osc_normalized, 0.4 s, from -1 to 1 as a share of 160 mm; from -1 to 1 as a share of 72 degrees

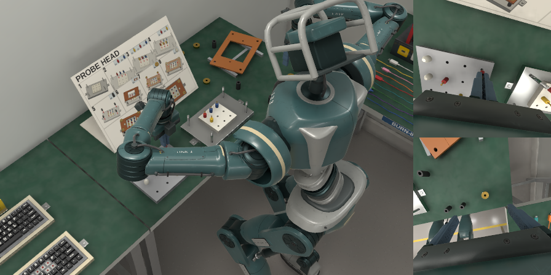R 301 -340 140, 1 0 -100, 0 -100 0, 110. L 411 225 62, 0 0 -100, 0 -100 0, 3. Base. Camera -385 871 1357, 43 -45 -78, -74 -68 -1

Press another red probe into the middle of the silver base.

[0.000, 0.000, 0.000, 0.000, 0.000, 0.000, -1.00, -0.056, -0.323, 0.324, 0.000, 0.000, 0.000, 1.00, 0.000, 0.000, 0.000]
